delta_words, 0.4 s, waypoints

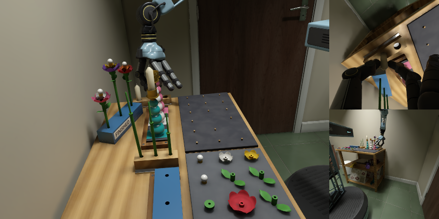R -93 370 940, -7 98 -19, 82 -5 -58, 18, tips 0 -22 176, 30 120 161, 0 19 178, -30 123 158. Base. Camera 1252, -4 46 89, 100 10 0

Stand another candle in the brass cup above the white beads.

R right 1 up 6 away 1 close 17t500515495i500491507m500478490r500487510 B500500500
